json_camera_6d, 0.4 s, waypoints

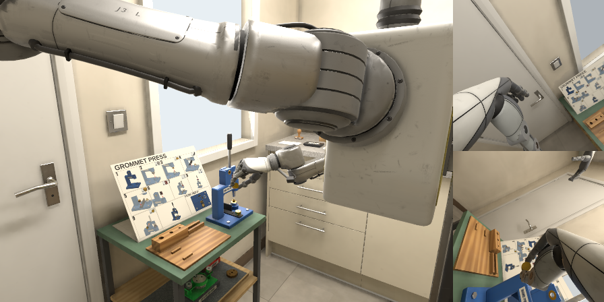R 39 128 1064, -58 67 45, -80 -36 -48, 7, tips 16 34 134, 17 67 135, 7 48 68, -11 46 60. L -293 -265 646, 1 97 24, 77 14 -62, 104, tips 9 10 133, 25 -112 135, 6 -113 135, -11 -113 131. Camera 1342, -1 -97 -24
{"right": {"position": [0.039, 0.128, 1.064], "rotation": [0.161, 0.644, -0.748, -0.797, -0.362, -0.484], "gripper": 0.007, "thumb": [0.016, 0.034, 0.134], "index": [0.017, 0.067, 0.135], "middle": [0.007, 0.048, 0.068], "ring": [-0.011, 0.046, 0.060]}, "left": {"position": [-0.293, -0.265, 0.646], "rotation": [0.633, -0.192, 0.750, 0.774, 0.141, -0.618], "gripper": 0.104, "thumb": [0.009, 0.010, 0.133], "index": [0.025, -0.112, 0.135], "middle": [0.006, -0.113, 0.135], "ring": [-0.011, -0.113, 0.131]}}

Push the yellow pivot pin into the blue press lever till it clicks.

{"right": {"position": [0.065, 0.099, 1.107], "rotation": [0.322, 0.855, -0.406, -0.634, -0.124, -0.764], "gripper": 0.000, "thumb": [0.017, 0.050, 0.129], "index": [0.019, 0.051, 0.130], "middle": [0.007, 0.048, 0.068], "ring": [-0.011, 0.046, 0.060]}, "left": {"position": [-0.293, -0.265, 0.646], "rotation": [0.633, -0.192, 0.750, 0.774, 0.142, -0.617], "gripper": 0.104, "thumb": [0.009, 0.010, 0.133], "index": [0.025, -0.112, 0.135], "middle": [0.006, -0.113, 0.135], "ring": [-0.011, -0.113, 0.131]}}
